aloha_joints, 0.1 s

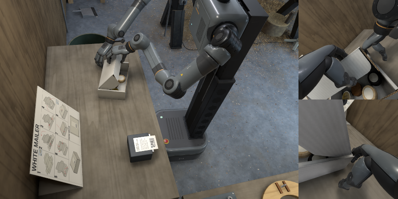R joints 54 55 -88 81 102 -14 -12, 596 -196 39, -8 19 -98, 82 57 5, 70, tips 16 3 124, 27 90 125, 6 90 125, -16 90 121. L joints 39 20 -72 97 -3 -74 77, 534 -90 164, 18 -3 -98, -97 16 -18, 54, tips 17 -12 124, 27 -82 124, 6 -83 125, -16 -81 121. Torso joints 788. Base. Camera 560 927 1105, -16 -59 -79, -99 13 10
[0.687, 0.346, -1.250, 1.699, -0.058, -1.292, 1.344, 0.56, 0.017, -0.012, 0.124, 0.027, -0.082, 0.124, 0.006, -0.083, 0.125, -0.016, -0.081, 0.121, 0.939, 0.963, -1.540, 1.411, 1.776, -0.244, -0.204, 0.73, 0.016, 0.003, 0.124, 0.027, 0.090, 0.125, 0.006, 0.090, 0.125, -0.016, 0.090, 0.121, 0.788, 0.000, 0.000, 0.000]

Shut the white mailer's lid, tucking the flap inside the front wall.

[0.634, 0.369, -1.308, 1.705, -0.241, -1.250, 1.440, 0.40, 0.017, -0.014, 0.124, 0.027, -0.079, 0.125, 0.006, -0.080, 0.124, -0.015, -0.081, 0.121, 0.942, 0.964, -1.545, 1.414, 1.772, -0.241, -0.198, 0.73, 0.016, 0.003, 0.124, 0.027, 0.089, 0.124, 0.006, 0.090, 0.124, -0.016, 0.090, 0.121, 0.788, 0.000, 0.000, 0.000]
